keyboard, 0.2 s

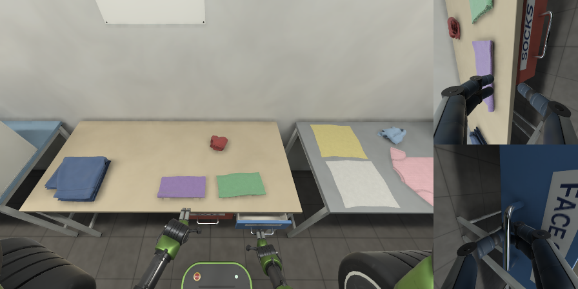R 240 1102 230, 7 63 77, -8 -77 64, 0, tips 0 -2 141, 12 2 143, -12 3 143. L -150 915 265, 1 69 72, -6 72 -69, 40, tips 0 29 146, 12 -28 147, -12 -28 146. Base. Head 0 52. Camera 1762, 0 78 62, 100 0 0

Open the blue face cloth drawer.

R> s5
